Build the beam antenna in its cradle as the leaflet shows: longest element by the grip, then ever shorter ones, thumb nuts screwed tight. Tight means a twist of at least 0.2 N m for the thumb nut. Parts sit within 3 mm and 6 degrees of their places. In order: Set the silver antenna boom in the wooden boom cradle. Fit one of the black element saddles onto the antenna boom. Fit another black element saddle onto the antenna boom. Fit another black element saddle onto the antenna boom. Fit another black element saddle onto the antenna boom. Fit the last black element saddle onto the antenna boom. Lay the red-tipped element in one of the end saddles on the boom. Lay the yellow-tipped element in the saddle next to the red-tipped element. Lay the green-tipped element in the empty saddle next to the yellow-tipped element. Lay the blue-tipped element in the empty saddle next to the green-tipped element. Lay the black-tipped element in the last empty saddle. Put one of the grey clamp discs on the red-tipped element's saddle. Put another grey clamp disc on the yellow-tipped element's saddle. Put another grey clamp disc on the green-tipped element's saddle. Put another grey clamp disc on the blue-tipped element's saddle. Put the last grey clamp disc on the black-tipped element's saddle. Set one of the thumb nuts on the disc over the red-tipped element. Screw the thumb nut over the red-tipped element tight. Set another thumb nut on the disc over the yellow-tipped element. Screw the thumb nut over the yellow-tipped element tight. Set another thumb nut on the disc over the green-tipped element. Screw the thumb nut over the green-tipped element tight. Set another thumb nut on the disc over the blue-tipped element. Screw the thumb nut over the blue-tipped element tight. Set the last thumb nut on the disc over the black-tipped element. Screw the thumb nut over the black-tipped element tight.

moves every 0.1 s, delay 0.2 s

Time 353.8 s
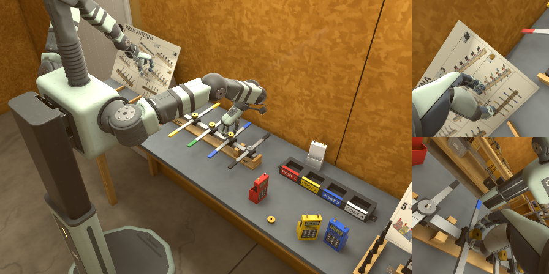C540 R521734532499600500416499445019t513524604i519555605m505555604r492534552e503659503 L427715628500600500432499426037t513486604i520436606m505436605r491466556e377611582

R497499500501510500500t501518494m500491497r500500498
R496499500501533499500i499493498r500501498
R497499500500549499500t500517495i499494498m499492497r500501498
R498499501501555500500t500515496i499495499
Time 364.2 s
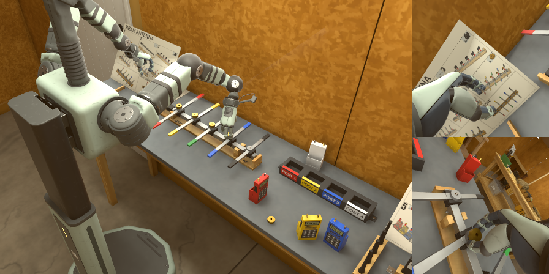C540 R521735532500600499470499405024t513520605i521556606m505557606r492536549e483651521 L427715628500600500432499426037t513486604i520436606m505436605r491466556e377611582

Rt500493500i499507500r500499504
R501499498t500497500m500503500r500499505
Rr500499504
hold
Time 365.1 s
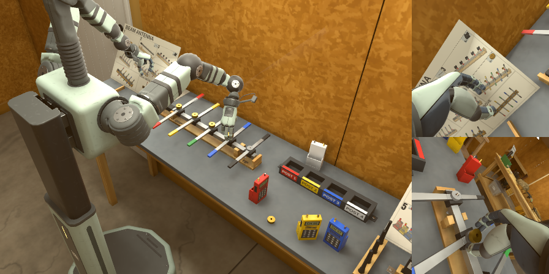C540 R521735532500600499471499404036t513515604i520564606m505564606r492534555e483651522 L427715628500600500432499426037t513486604i520436606m505436605r491466556e377611582

R498499498501446500500e483465499
R498498498500444499500
R499499498501444499500
R500500499501444499500
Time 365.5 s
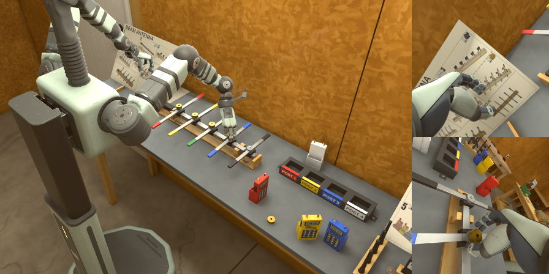C540 R521735531499600500534500406036t513515604i520564606m505564606r492534555e477636520 L427715628500600499432499426037t513486604i520436606m505436605r491466556e377610582

R502500499501444499500
R502499499500443499500
R501499499500444499500
R501499499501446499500
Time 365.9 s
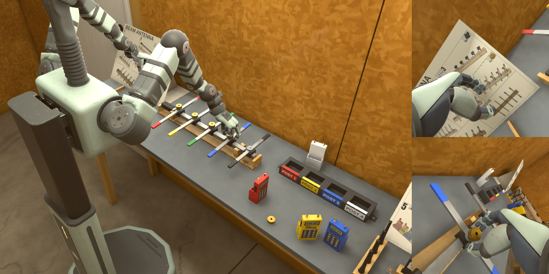C540 R521735531499600500594501465036t513515604i520564606m505564606r492534555e473626516 L427715628500600499432499426037t513486604i520436606m505436605r491466556e377611582

R502499499501450500500
R503499499501455499500
R503499499501458499500
R502499499500457500500
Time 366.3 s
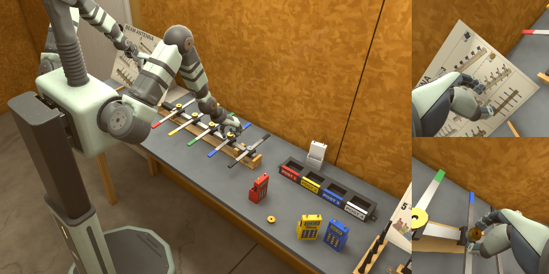C540 R521735531500600500587500550036t513515604i520564606m505564606r492534555e482621504 L427715628500600499432499426037t513486604i520436606m505436605r491466556e377611582

R502499500500456500500
R501499500501454500500
R501500500501449500500
R501500500500445499500
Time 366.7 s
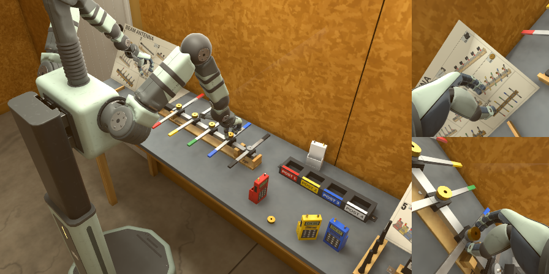C540 R521735532500600500536500593036t513515604i520564606m505564606r492534555e495623490 L427715628500600500432499426037t513486604i520436606m505436605r491466556e377611582

R500500499500442499500
R499500499500443500500
R498500499500444500500
R497499499500443500500
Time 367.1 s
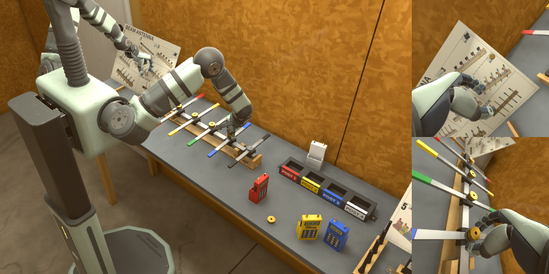C540 R522735532500600500463500593036t513515604i520564606m505564606r492534555e502634489 L427715628500600500432499426037t513486604i520436606m505436605r491466556e377611582

R497499499500444499500
R498500498499444499500
R498500497499444499500
R498500497500444499500t500503500i500496500m500496500
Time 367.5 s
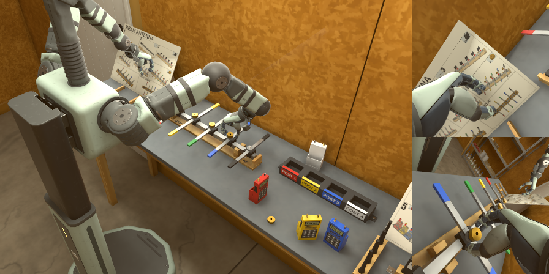C540 R521735533500600501405500531036t513515604i520564606m505564606r492534555e506650495 L427715628500600500432499426037t513486604i520436606m505436605r491466556e377611582

R498499498500445499500t500507500i500493500m500493500
R498499498499455499500t500510500i500490500m500490500
R498499499499477500500t500507500i500494500m500494500
Ri500495500m500495500
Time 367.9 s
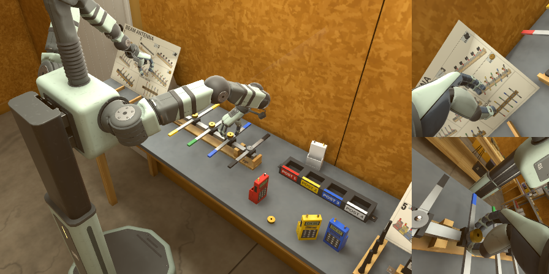C540 R521735532500600501417500444024t513521604i520557606m505558606r492534555e503661502 L427715628500600500432499426037t513486604i520436606m505436605r491466556e377611582

Rt500509497i499495498m500494497r500500499
Rt501522492i499489496m499488494r500500498
Rt503528488i498487495m499485493r500500497
Rm499486494
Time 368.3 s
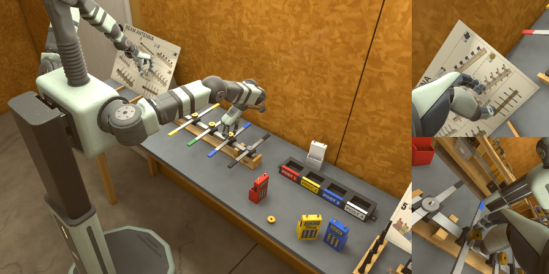C540 R521735532499600501420500440019t513523604i520554605m506555606r492534555e503662503 L427715628500600500432499426037t513486604i520436606m505436605r491466556e377611582

R497499499t502527489i498487496m500485494r500500498
Rt502525490i498488496r500500498
Rt501524490m500486494r500500498
R497499499t501522492i499490497m499488495r500500498
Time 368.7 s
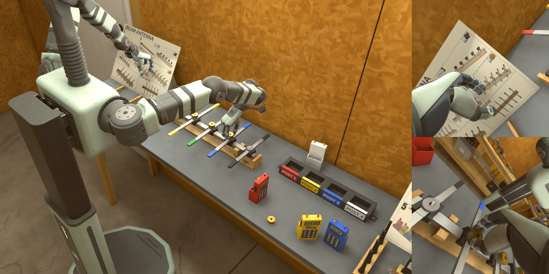C540 R521735532499600500420500440017t514524604i520553605m506555605r492534552e503662503 L427715628500600500432499426037t513486604i520436606m505436605r491466556e377611582

Rt500519493i499492497m499489495r500500498
R497499499500502499500t500517495i499493498m499491497r500500498
R497499500500521499500t499516495i499494498r500501498
R497499502500542500500t499516495
R497499502500552500500t499515495r500501499
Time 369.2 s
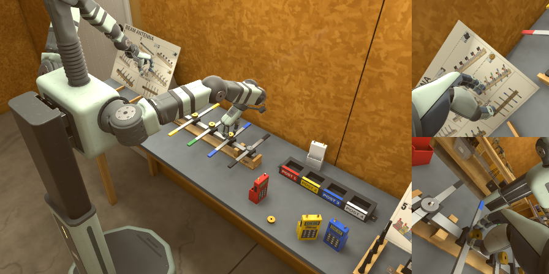C540 R521735532500600500413500451018t514523604i520553605m506555606r492534549e504661502 L427715628500600500432499426037t513486604i520436606m505436605r491466556e377611582

R498499502501554500500t500517495m499491496r500501499e503472486
R498499502501554500500t500518494i498493498m499490496
R499499502501554500500t500520494i498492498r500501499
R500499502501554500500t500521493m499489496
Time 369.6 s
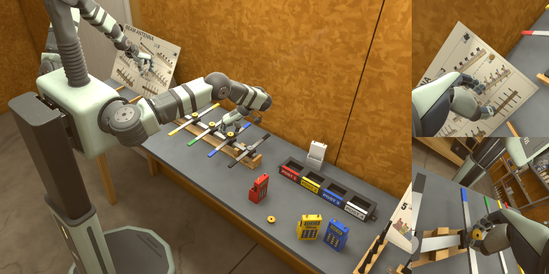C540 R521735532500600499404501530018t513523604i520553605m506554605r492535547e505648495 L427715627499600500432499426037t513486604i520436606m505436605r491466556e377611582

R501499501501555500500
R501499500501555500500t500520493e492469486
R501500500501554500500
R501500499500553500500t501518494i499493497m500490495
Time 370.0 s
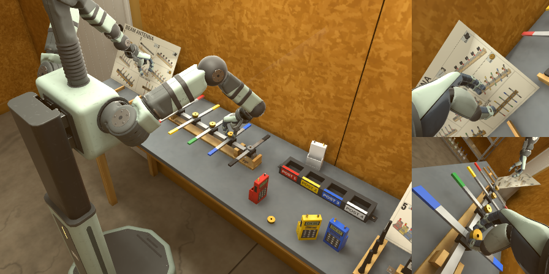C540 R521735533500600500458500591017t513524604i520553605m505555606r492536547e501633490 L427715628500600500432499426037t513486604i520436606m505436605r491466556e377611582

R502500499500554500500t501517495
R501500499500552500500t501516495
R501499498500550499500t501519494i499492498m499489496
R501499498501547499500t501521492i499491497m499488495
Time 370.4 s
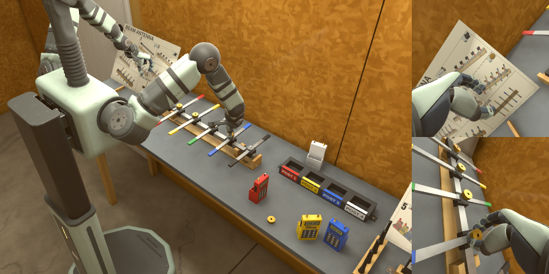C540 R521735532499600499537501593018t513524604i520553605m506555605r492536547e494623492 L427715628500600500432499426037t513486604i520436606m505436605r491466556e377611582

R500500499501545500500
R500500498500545500500t501520493
R499500498500546500500
R499500497500547500500
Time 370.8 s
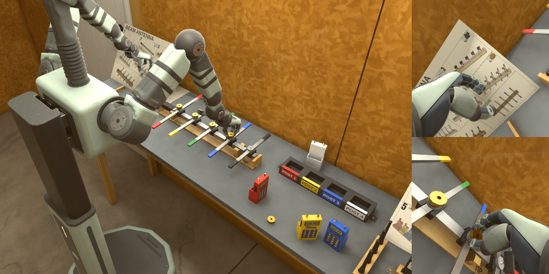C540 R521735532500600500588500547017t512524604i521552605m505555605r492536547e481621506 L427715628500600500432499426037t513486604i520436606m505436605r491466556e377611582

R499500497500550501500
R498500497500554501500
R498500498500555500500t502519494i498493498
R498501498500555500500
